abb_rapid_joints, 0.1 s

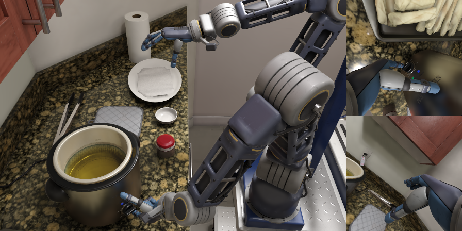R joints -21 -31 -15 136 -32 5 34, 562 -106 1238, 53 18 -83, 85 -3 53, 81, tips 13 -10 103, 18 89 104, 3 90 105, -11 90 102. L joints 61 17 25 139 81 38 29, 593 232 1001, 79 -61 -9, 2 -13 99, 61, tips 53 11 96, 19 -91 103, 4 -34 53, -8 -32 49. Torso joints 519. Camera 449 695 1709, 7 -75 -66, -100 -9 0
T_ROB_R: MoveAbsJ [-20.9,-31.0,-15.3,135.7,-31.7,4.8,34.5], vmax, fine, tool0;
T_ROB_R: g_MoveTo 80.6;
T_ROB_R: Set_thumb [12.5,-10.4,103.3];
T_ROB_R: Set_index [17.8,89.0,104.3];
T_ROB_R: Set_middle [3.3,89.6,105.3];
T_ROB_R: Set_ring [-10.6,89.9,102.2];
T_ROB_L: MoveAbsJ [61.1,17.1,25.3,139.1,81.2,37.9,29.5], vmax, fine, tool0;
T_ROB_L: g_MoveTo 61.2;
T_ROB_L: Set_thumb [53.0,11.1,95.5];
T_ROB_L: Set_index [19.1,-91.5,103.4];
T_ROB_L: Set_middle [4.3,-34.1,53.2];
T_ROB_L: Set_ring [-8.1,-31.6,49.4];
Set_torso [518.7];

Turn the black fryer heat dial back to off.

T_ROB_R: MoveAbsJ [-34.9,-32.2,-23.9,135.8,-32.7,10.1,28.7], vmax, fine, tool0;
T_ROB_L: MoveAbsJ [61.0,15.4,25.4,139.4,80.3,38.8,31.5], vmax, fine, tool0;
T_ROB_L: g_MoveTo 60.0;
T_ROB_L: Set_thumb [53.1,11.2,95.9];
T_ROB_L: Set_index [17.8,-89.0,104.3];
T_ROB_L: Set_ring [-8.0,-31.2,50.0];
